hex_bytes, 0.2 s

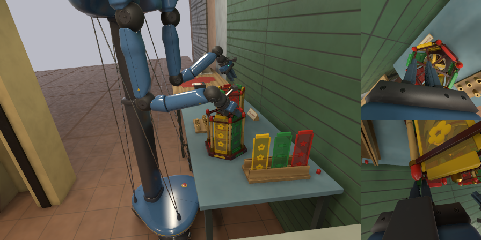R 254 434 947, 62 67 41, -55 0 83, 9. L 340 362 1402, 51 85 11, -66 47 -59, 24. Base. Camera 1447, -4 42 91, 100 9 0

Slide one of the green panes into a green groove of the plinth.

800800800800800800BDE800800800800800800BED800800800
